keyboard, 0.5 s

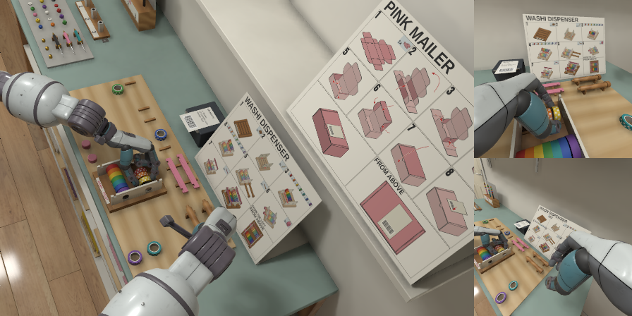R 87 1093 599, -24 95 20, 64 0 77, 26, tips 21 35 153, 30 81 155, 6 81 155. L -77 1330 917, 26 85 -47, -88 0 -48, 19, tips 22 -32 153, 22 -86 155, 9 -56 78. Base. Camera 1388, 12 79 61, 99 -16 0

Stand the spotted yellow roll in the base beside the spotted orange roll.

L> a7 f3 w13 k4 l2 x15
